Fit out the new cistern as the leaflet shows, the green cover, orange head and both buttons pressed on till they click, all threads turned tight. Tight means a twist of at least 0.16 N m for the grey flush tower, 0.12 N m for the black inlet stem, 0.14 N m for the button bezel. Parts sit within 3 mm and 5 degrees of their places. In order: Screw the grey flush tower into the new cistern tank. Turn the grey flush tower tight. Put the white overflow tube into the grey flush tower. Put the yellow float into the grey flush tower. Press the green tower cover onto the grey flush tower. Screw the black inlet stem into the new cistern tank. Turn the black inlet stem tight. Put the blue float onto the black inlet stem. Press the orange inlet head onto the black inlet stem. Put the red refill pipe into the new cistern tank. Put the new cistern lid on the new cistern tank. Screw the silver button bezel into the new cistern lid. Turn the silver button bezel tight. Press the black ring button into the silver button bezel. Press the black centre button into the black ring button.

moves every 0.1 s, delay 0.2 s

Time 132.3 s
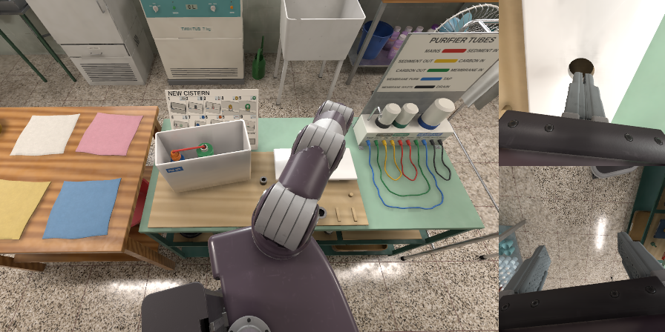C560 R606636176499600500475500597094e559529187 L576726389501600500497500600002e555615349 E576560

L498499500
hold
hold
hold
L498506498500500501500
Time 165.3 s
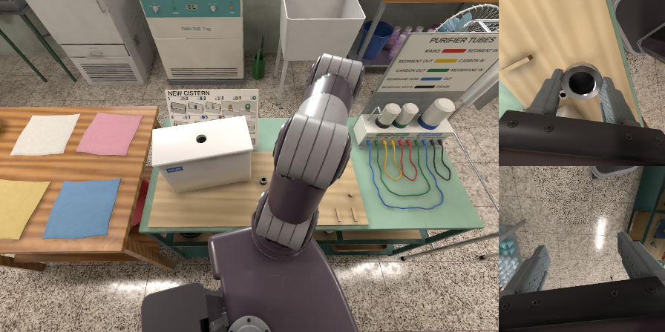C560 R606636177499600500475500597094e559529187 L539694341500600500451500413052e536567332 E576560

L476483508500481500500
L476482508500480501500
L475483507500480501500
L475484508500481501500
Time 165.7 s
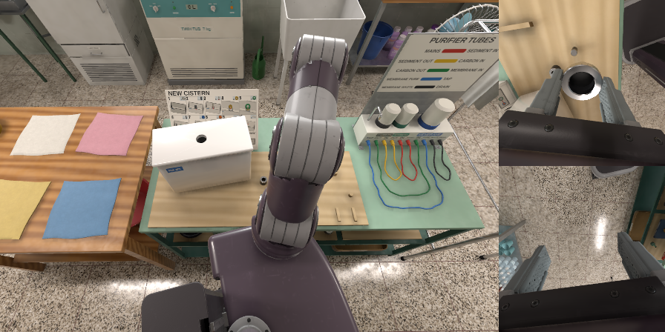C560 R606636177499600500475500597094e559529187 L529687344501600500476500403052e528560335 E576560

L476484508500481500500
L476484508500481500500
L476484508500481501500
L481488506500485501500
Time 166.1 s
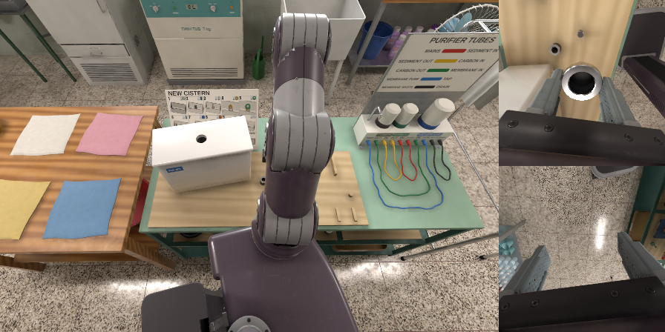C560 R606636176499600500475500597094e559529187 L519680348501600500504500400052e519553338 E576560

L487493504500490500500
L489494503500492500500
Re500500500 L489493502499492501500e493496496
L488491504500490501500e493495491
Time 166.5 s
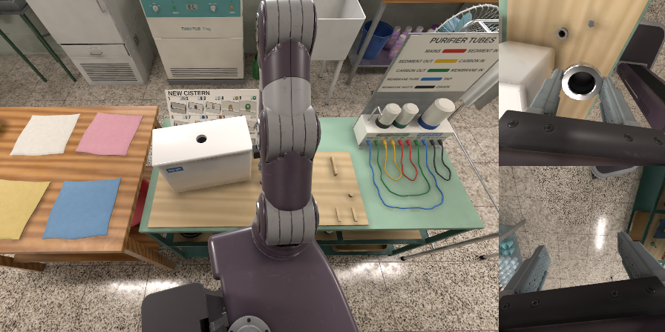C560 R606637176499600500475500597094e560530186 L513677350501600501521500402052e513550339 E576560

L481486505500485501500
L473481508499480501500
L469483510499477501500
L466482514500473501500
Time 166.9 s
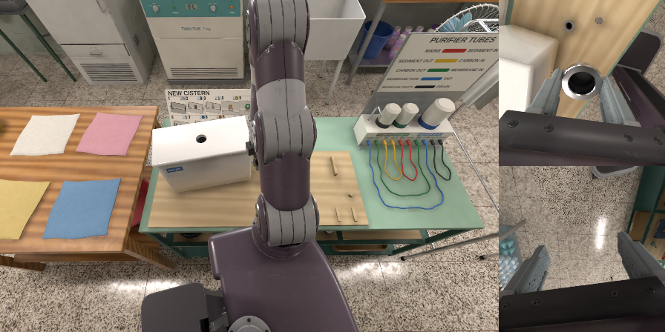C560 R606636177499600500475500597094e558530187 L506671353501600501540500408052e509546335 E576560

L457479520500466500500
L449478524500459500500
L443479528500455500500
L442482529500455501500
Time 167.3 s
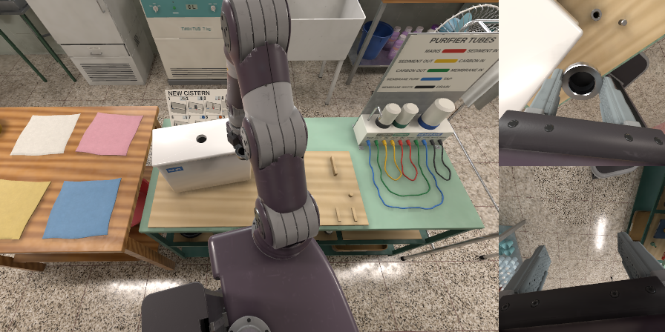C560 R606636177499600500475500597094e559530187 L488663361501600500578499438052e499544330 E576560

L442487530500455500500
L445493530500456500500
L453501526500462501500
L464509521501471501500
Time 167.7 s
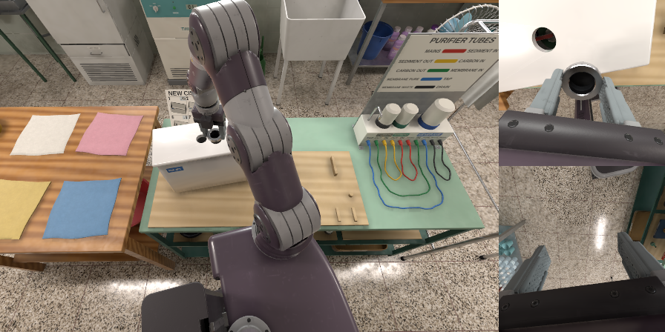C560 R606636176499600500475499597094e559530187 L464658372501600500600499498052e488550331 E576560

L479515512501483501500
L491516505501492501500
L498509501
L501502500
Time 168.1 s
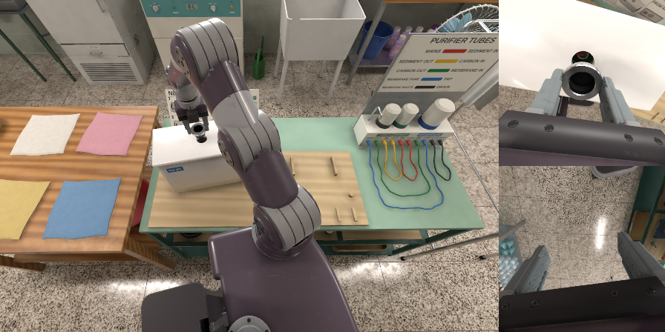C560 R606636176499600500475500597094e559530186 L453662378500600500597500526052e483557335 E576560

hold
hold
hold
hold
hold
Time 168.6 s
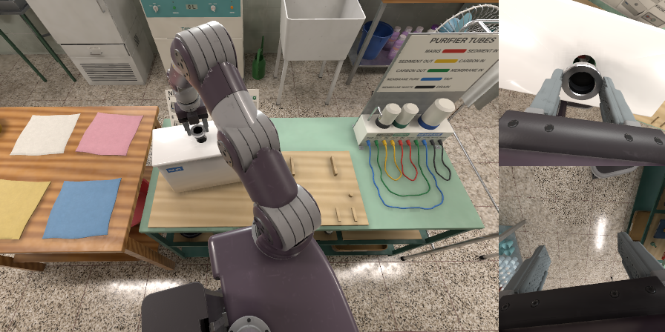C560 R606636176499600500475500597094e559530187 L453664378500600501596500527052e482559336 E576560

L502499499
hold
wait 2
L502504500
L502509501499500499500
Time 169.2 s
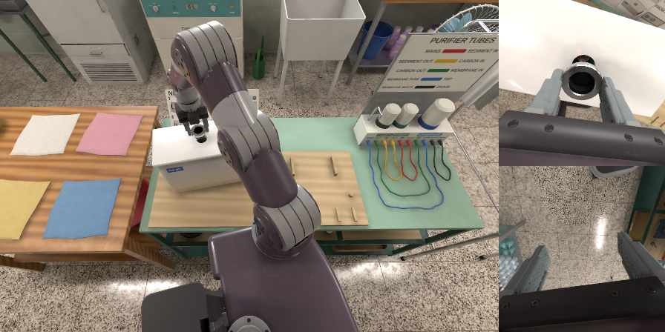C560 R606636176499600500475500597094e559530187 L453664378500600501596500527052e482559336 E576560

L502511500
L502512500
L501512500
L501513499
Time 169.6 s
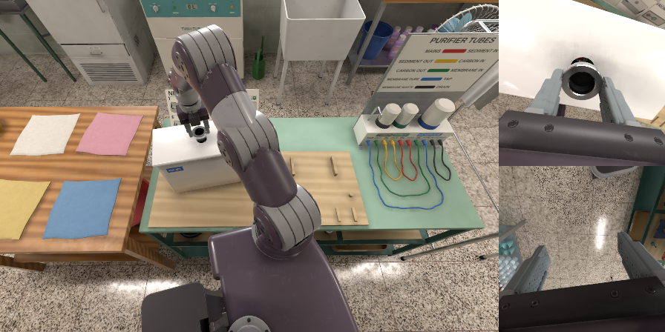C560 R606636176499600500475500597094e559530186 L453668379501600500596499527052e481562338 E576560

L501512499
L501512499
L501507499
hold
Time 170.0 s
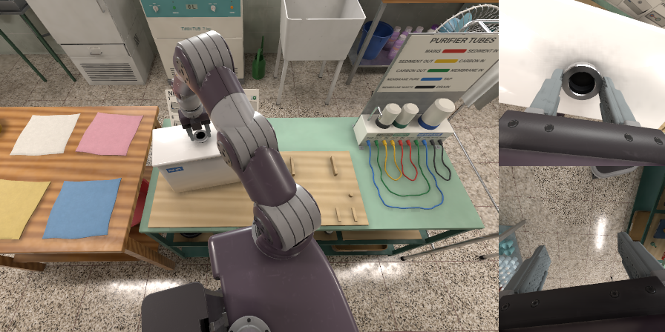C560 R606636176499600500475500597094e559530187 L453674379501600500596499527052e480566340 E576560

hold
L501501499500522500500
L501500499500545500500
L501500499501555500500
